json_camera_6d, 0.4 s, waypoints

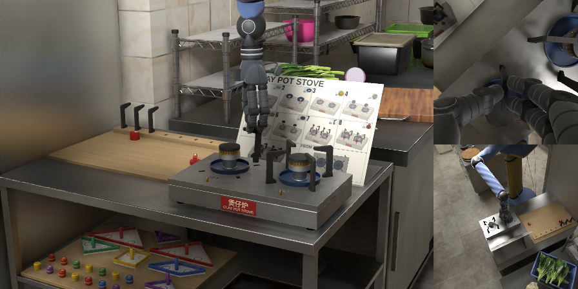R 99 -54 1811, 3 97 22, 27 21 -94, 3, tips 0 -14 176, 15 11 178, -15 11 178. Base. Camera 1450, -2 -96 -29
{"arm": {"position": [0.099, -0.054, 1.811], "rotation": [0.962, -0.093, 0.257, 0.271, 0.205, -0.940], "gripper": 0.003, "thumb": [0.000, -0.014, 0.176], "index": [0.015, 0.011, 0.178], "middle": [-0.015, 0.011, 0.178]}, "base": [0.000, 0.000, 0.000]}

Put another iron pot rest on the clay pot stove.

{"arm": {"position": [0.100, -0.047, 1.813], "rotation": [0.963, -0.095, 0.253, 0.268, 0.206, -0.941], "gripper": 0.000, "thumb": [0.000, -0.001, 0.170], "index": [0.015, 0.000, 0.173], "middle": [-0.015, 0.001, 0.174]}, "base": [0.000, 0.000, -0.001]}
